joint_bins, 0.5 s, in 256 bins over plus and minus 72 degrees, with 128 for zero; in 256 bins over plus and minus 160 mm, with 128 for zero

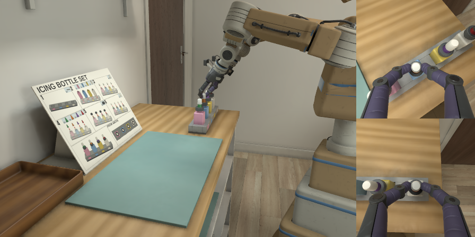R joints 106 1 -120 59 -45 3 -133, 627 -70 140, 53 19 -82, 33 -94 -1, 15, tips 0 -16 146, 0 16 146. L joints 108 11 -112 84 -56 -12 -116, 566 97 140, 55 -13 -83, -18 -98 3, 15, tips 0 17 146, 0 -14 146. Torso joints 464. Base. Camera -74 1158 425, 57 -77 -30, -80 -59 0

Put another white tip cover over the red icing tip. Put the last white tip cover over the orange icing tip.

128 128 128 128 128 128 128 1 128 128 128 128 128 128 128 127 128 127 128 128 128 1 128 128 128 128 128 128 128 128 128 128
